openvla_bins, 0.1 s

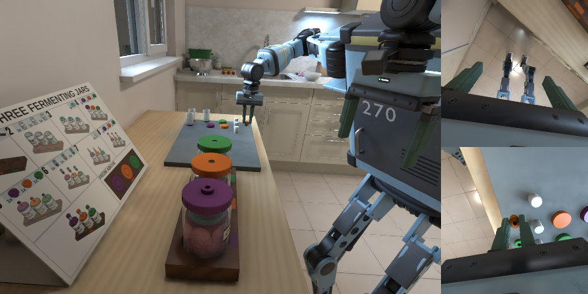R 117 -117 1062, -6 91 41, -100 -6 0, 17. L 260 -6 411, -5 91 41, -37 -40 84, 110. Base. Camera 396, 5 -91 -41

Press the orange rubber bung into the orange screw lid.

124 127 111 128 128 128 34 128 128 128 128 128 128 255 128 128 128
